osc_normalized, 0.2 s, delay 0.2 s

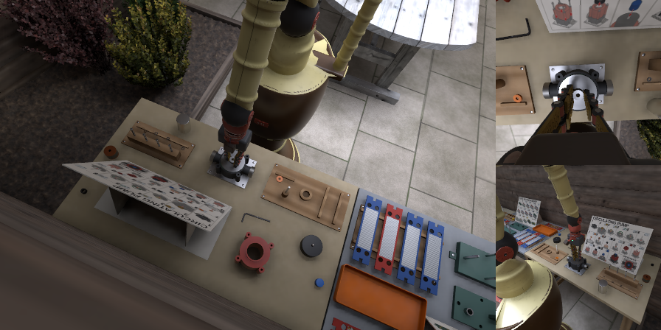R 424 -25 879, 0 0 -100, 0 -100 0, 22. Base. Camera 827 124 1756, -41 -9 -91, -39 92 8

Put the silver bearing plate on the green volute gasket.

[0.000, 0.000, 0.000, 0.000, 0.000, 0.000, 0.52, 0.000, 0.000, 0.000]
